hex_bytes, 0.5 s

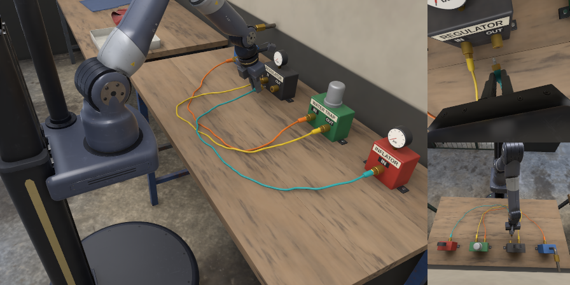R 165 616 1127, 30 94 19, 53 0 -85, 13. Base. Camera 673, 1 61 79, 100 -2 0

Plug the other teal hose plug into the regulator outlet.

8928628B97A67F88F5FEE800800800
